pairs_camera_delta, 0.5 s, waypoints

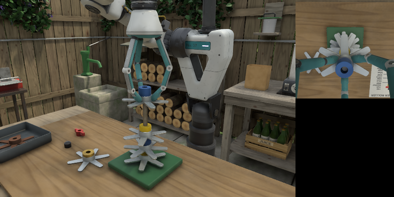R -8 -6 562, 0 95 30, 33 28 -90, 28, tips 0 -21 198, 18 10 198, -18 10 198. Base. Camera 376, -1 -96 -29

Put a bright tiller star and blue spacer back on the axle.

position x=+0 y=+7 z=+2 rotation rx=-0.1 ry=+0.0 rz=+0.0 grip=-15 thumb thumb_x=+0 thumb_y=+18 thumb_z=-6 index index_x=-23 index_y=-15 index_z=-10 middle middle_x=+24 middle_y=-14 middle_z=-10
